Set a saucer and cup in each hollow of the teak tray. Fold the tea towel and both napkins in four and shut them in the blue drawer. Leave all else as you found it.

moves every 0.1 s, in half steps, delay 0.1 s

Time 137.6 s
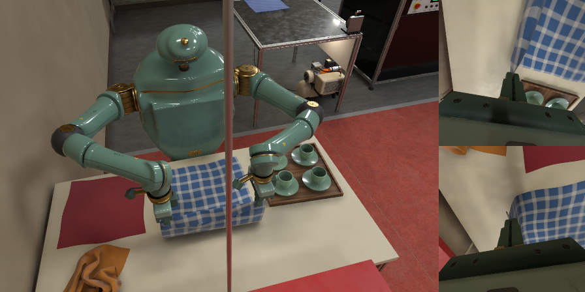C544 R452712383500600499476501597002e386651411 L523712399500600500476500597003e570666455

R497492512 L497492512
hold
hold
hold
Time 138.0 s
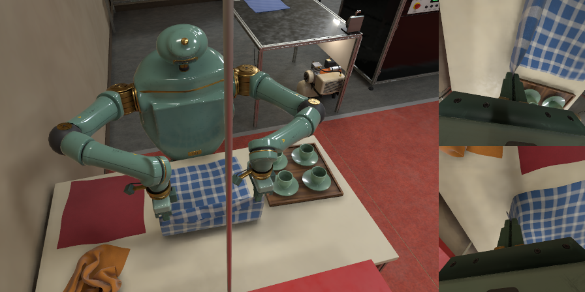C544 R452711385500600500476500597002e384650412 L523710401500600500476500597003e571664456

hold
hold
hold
hold
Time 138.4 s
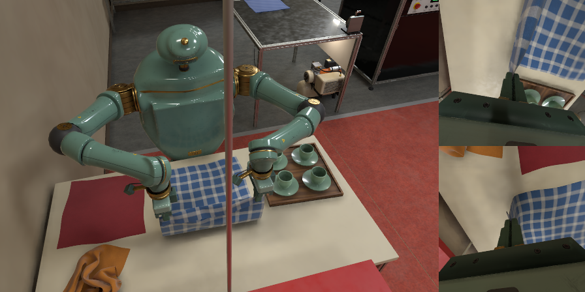C544 R452711385500600500476500597002e384650412 L523711401500600500476500597003e571664456

hold
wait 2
B494500500
B482500499
B468500499
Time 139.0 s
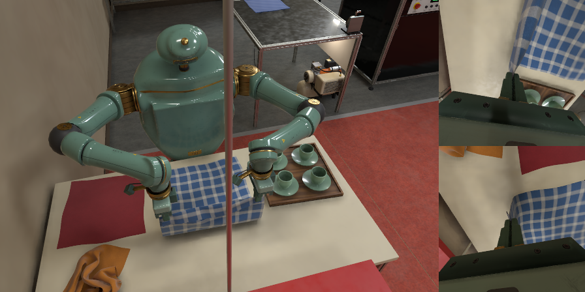C544 R452712385500600500476500597002e384650413 L523711402500600500476500597003e571664457

B456500499
B446500499
B442500499
R500498502 B441500499
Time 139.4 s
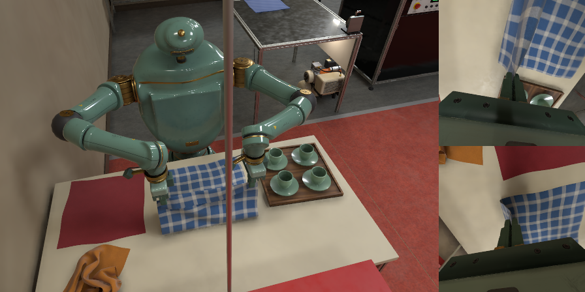C544 R447711403500600500477500597002e380650430 L518711419500600500477500597003e566664473

B445500499
B453500499
B465500500
B478500500
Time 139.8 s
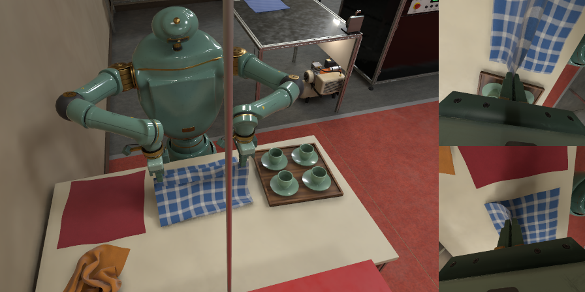C544 R441711424500600499477501597002e374650453 L512710440500600500477500597003e561664495

hold
hold
hold
hold
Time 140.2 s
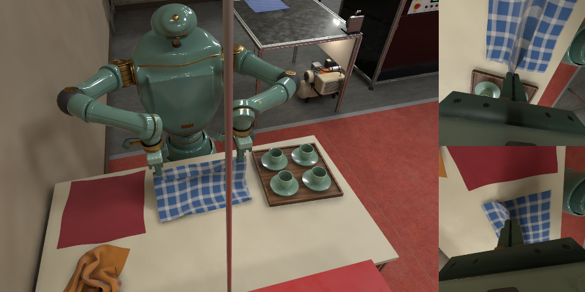C544 R440711431500600500477500597002e372650458 L511711447500600500477500597003e559664501

hold
hold
hold
hold
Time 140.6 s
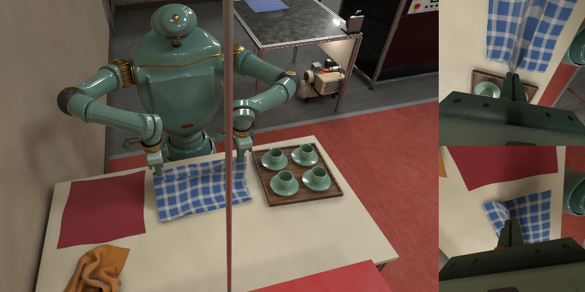C544 R440711431500600500477500597002e372650458 L511710447500600500477500597003e559664501

hold
hold
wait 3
R498506510 L500506510
R496516518 L500516518
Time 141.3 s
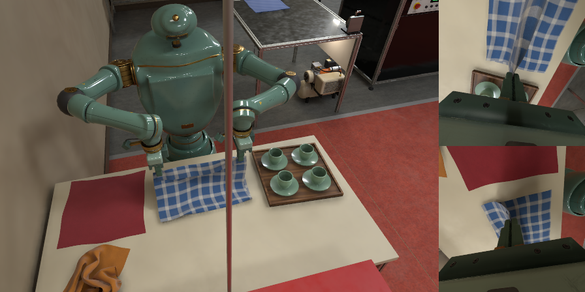C544 R440711431500600500477500597002e372650458 L511711447500600500477500597003e559664501

R494526525 L498526528
R493530531 L498530534
R490534533500498500500 L498534536500498500500
R492536533 L498536536
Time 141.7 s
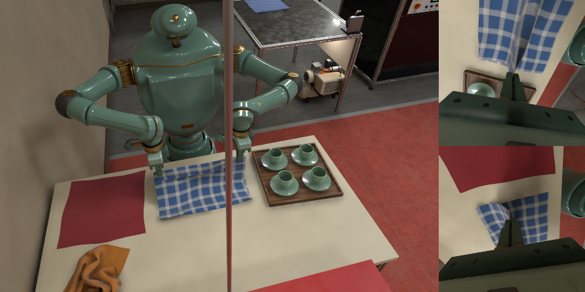C544 R438717436500600499477501597002e370653458 L510716453500600500477500597003e562667503

R493536531 L498536534
R493536529502500500500 L497538530
R492538527 L498538526500500498500
R492540525 L496538526
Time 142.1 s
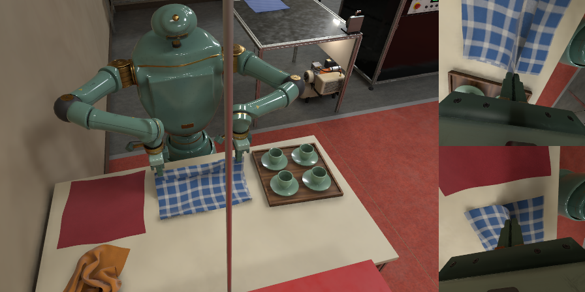C544 R437725443500600500476500597002e367657459 L510725460500600500476500597003e566672507

R493538523 L495538523
R493538521 L497540522
R495538519 L498538518
R496536516 L498534516
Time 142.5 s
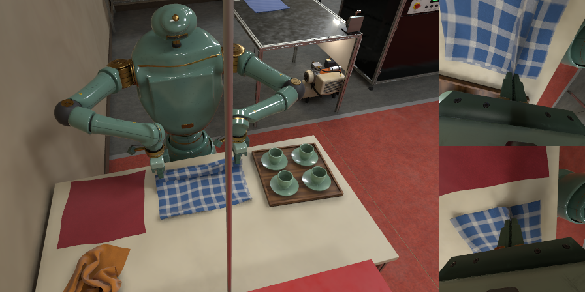C544 R435734447500600500476500597002e365662459 L508733464500600500476500597003e567677509

R495528511 L499530512
R496524507 L500526510
R497522505 L501522506
R497520503 L501518504
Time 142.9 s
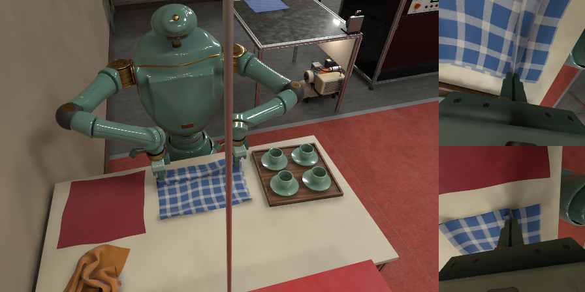C544 R435740450500600500476500597002e365666458 L508740467500600500476500597003e567681510

R498514501 L500514502
R500510500 L500510500
L502506500
hold
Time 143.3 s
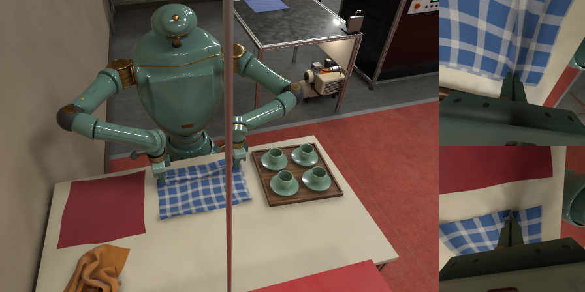C544 R435743450500600500476500597002e365668458 L508742467500600500476500597003e567683510

R498504501
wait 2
R499502504 L499496504
R498502508 L498494508
R497500514 L495492511
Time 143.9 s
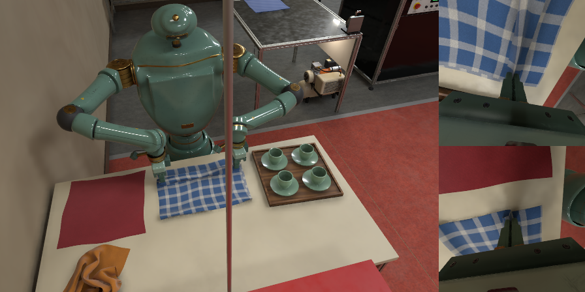C544 R435743450500600500476500597002e365668458 L508743467499600500476500597003e567683510

R496498518500500500513 L493492513500500498512
R496498518 L494494517
R496496518500500500528 L494496519500500500528
R497498520 L495498519
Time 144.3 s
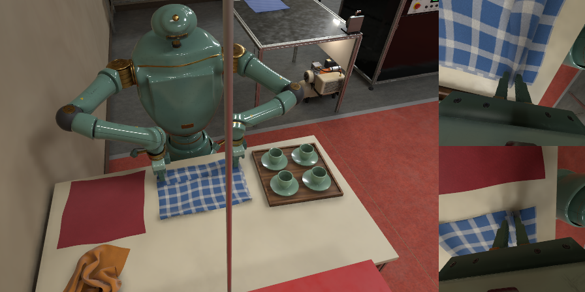C544 R434743453500600500476500597015e364668459 L506742470500600500476500597015e567682511

R497498520500500500517 L495498519500500500517
R495500519 L495500519
R495500519500500500513 L494500517500500500513
R496500518 L494500517
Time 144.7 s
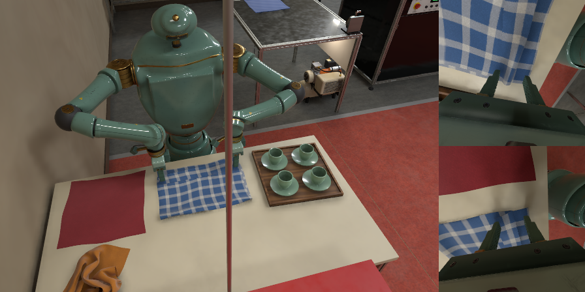C544 R433742457500600500476500597050e363668459 L505741474500600500476500597050e568682512

R496500516500500500507 L496500516500500500507
R497500514 L497498514
R498500510 L498498510
hold
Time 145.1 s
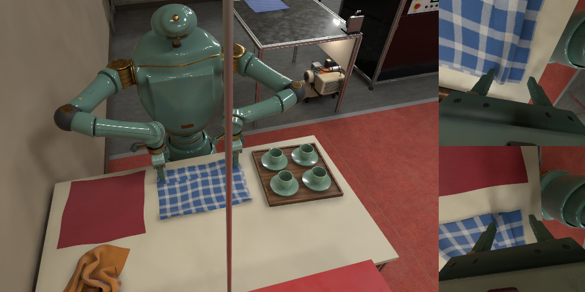C544 R433743461500600500476500597070e362668459 L505741477500600500476500597070e569682512

R500498502 L500500502
hold
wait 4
R501500502
hold
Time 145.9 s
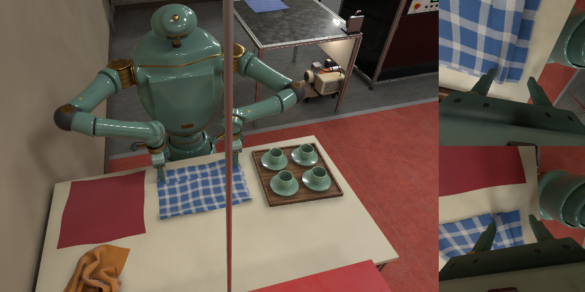C544 R433743461500600500476500597070e362668459 L504741478500600500476500597070e569682512

hold
hold
R500502500 L500502500
R500502498 L500504498
R501504496 L500506498
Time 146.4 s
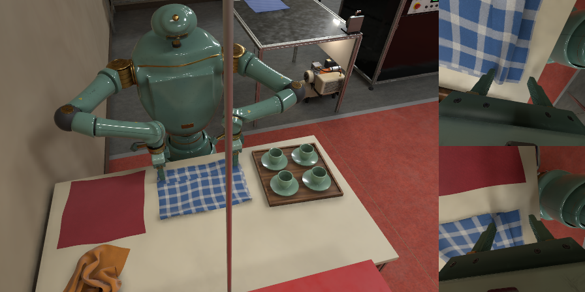C544 R433743461500600500476500597070e363668459 L504742478500600500476500597070e569682512

R501506496 L500508498
L500508498
R500502500 L500504498
hold
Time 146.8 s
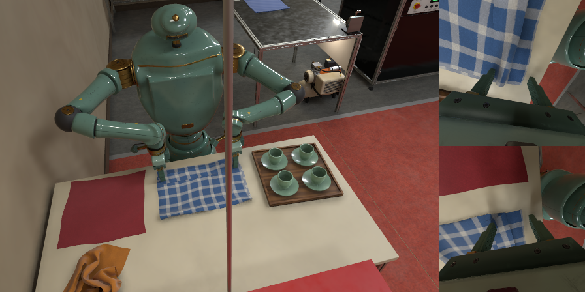C544 R433744461500600500476500597070e363669459 L505744477500600500476500597070e569683512

R500500500
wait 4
L500500500
R500500500
L500502502
hold
R500500502
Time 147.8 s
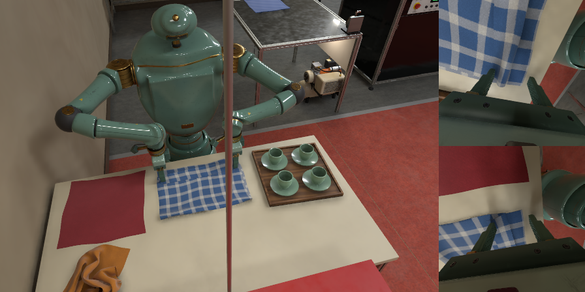C544 R433744460500600500476500597070e363669459 L505744477500600500476500597070e569684512

R498502508 L499500506
R497502512 L497500512
R497500514 L496500516
R494500515 L497500514
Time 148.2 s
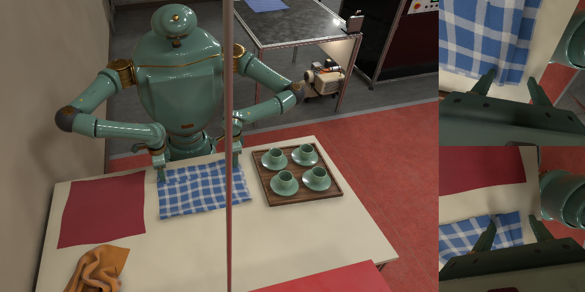C544 R433745462500600500476500597070e363669459 L504744479500600500476500597070e569684513

R494500515 L497500514
R496500516 L497500514
R496500516 L497500514
R497502514 L497500514
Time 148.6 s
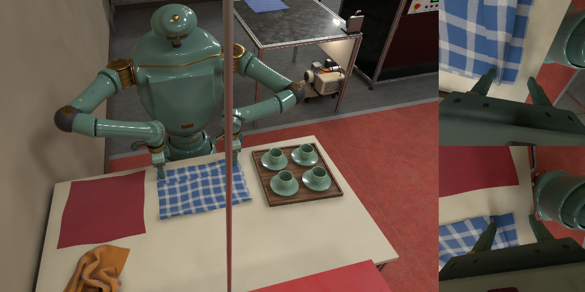C544 R432745465500600500476500597070e362670460 L504744481500600500476500597070e569684513

R497502514 L497500514
R496500516 L496500516
R496500516 L496500516
R497500514 L497500514
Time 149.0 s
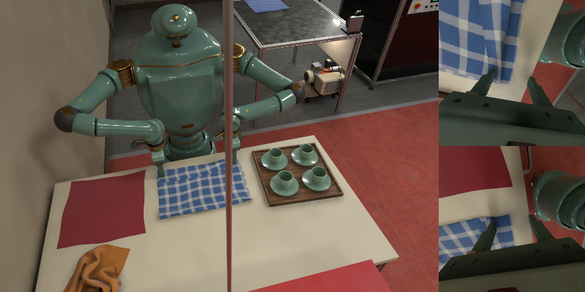C544 R431745468500600500476500597070e361670460 L503744484500600500476500597070e570684514

R498500508
L499500504
hold
hold
R500492502 L496496509
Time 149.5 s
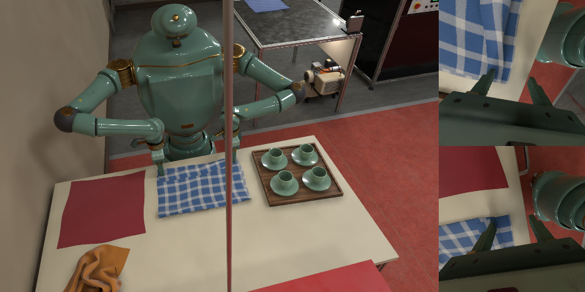C544 R431745469500600500476500597070e361670460 L503745486500600500476500597070e570684514

R498482500 L494494515
R493476494 L496492518
R486474489 L497490514
R479474483 L498490510
